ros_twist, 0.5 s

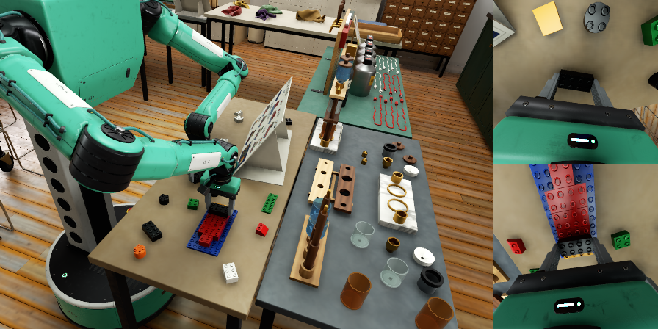R 516 -25 765, 0 0 -100, -99 -10 0, 62. L 362 121 739, 0 0 -100, -41 -91 0, 62. Base. Camera 823 -685 1475, -27 76 -59, 92 38 8

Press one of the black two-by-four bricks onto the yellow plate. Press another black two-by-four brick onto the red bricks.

right_twist: {linear: {x: 0.000, y: 0.001, z: 0.002}, angular: {x: 0.00, y: 0.00, z: 0.00}}
right_gripper: {position: 0.077}
left_twist: {linear: {x: -0.001, y: 0.000, z: 0.000}, angular: {x: 0.00, y: 0.00, z: 0.00}}
left_gripper: {position: 0.053}
cmd_vel: {linear: {x: 0.000, y: 0.000}, angular: {z: 0.000}}
